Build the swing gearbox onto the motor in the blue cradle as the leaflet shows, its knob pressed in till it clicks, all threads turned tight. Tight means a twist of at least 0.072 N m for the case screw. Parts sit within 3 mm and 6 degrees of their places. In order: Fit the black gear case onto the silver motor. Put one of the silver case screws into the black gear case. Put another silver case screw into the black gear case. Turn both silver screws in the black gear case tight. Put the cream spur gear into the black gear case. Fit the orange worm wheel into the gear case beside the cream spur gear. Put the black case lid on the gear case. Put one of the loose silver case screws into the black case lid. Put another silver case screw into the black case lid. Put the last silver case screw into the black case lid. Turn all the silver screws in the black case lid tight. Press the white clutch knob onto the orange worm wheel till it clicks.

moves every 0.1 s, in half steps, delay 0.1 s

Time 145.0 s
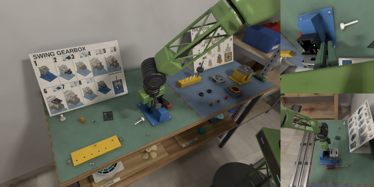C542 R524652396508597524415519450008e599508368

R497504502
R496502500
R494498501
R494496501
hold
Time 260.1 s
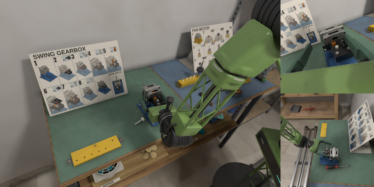C542 R525640400470515594595500530104e582521343

hold
hold
R501500502
hold
hold
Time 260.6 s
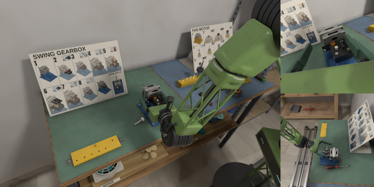C542 R525640401470515594595500530104e582521343

hold
R503500493500484500500
R508500486502468499500
R512498486503462501500
R510500485504464502500
R506500483512478509500
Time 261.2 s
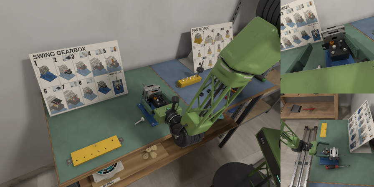C542 R526640399453514587588500548104e585519345

R500500481523492514500
R492504484518498510500
R491500489508500505500
R493498488
R496502481
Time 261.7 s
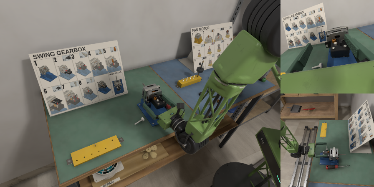C542 R526640394443500582582500557104e579525343

R496502474498496501500
R495502468498492501500
R497502467498490501500
R499502468498490501500
R497502472
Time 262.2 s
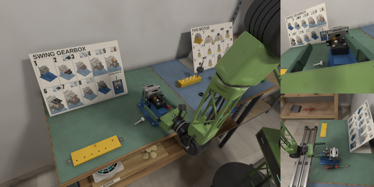C542 R527640392440500580580499560104e579525342

hold
R488502479499496503500
hold
hold
R493500485
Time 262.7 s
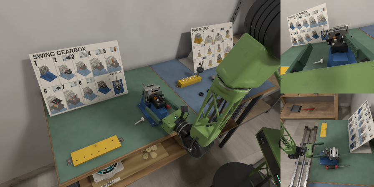C542 R529640390440499580580499560104e579525340

R498500489
R504500495
R505500504498498501500
R497500518498506501500
R486500532500514500500
